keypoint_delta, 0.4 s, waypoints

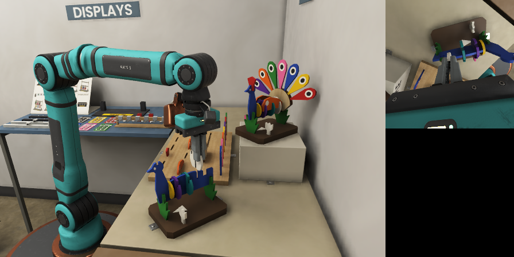R 5 322 658, 1 100 0, -84 1 -53, 5. Camera 1351, -1 35 94, 100 4 0

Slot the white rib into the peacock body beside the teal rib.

R500515501496500498504500504
